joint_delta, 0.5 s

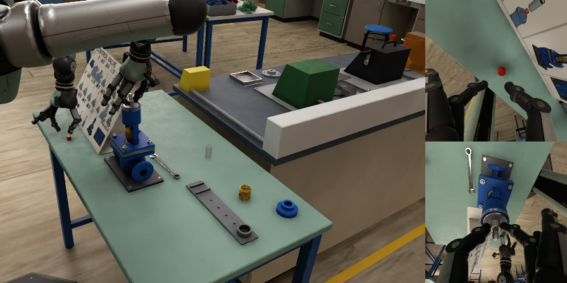R joints 102 26 -101 113 -66 13 -15, 436 -6 265, -9 25 -96, -97 -26 2, 15, tips 0 -18 145, 23 85 142, 0 15 146, -23 78 145. L joints 77 66 -115 124 -61 -15 -82, 301 292 52, -14 -9 -99, 70 -71 -4, 29, tips 0 24 145, 23 -100 131, 0 -22 146, -23 -103 129. Torso joints 789. Base. Camera -9 -1040 778, 51 70 -50, 83 -56 7

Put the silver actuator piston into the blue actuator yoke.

R500499500499500500499508t500494500i500501499m500506500r500502499 L500500500500500500500501t500501500i500497497m500500500r500501500 B500500500
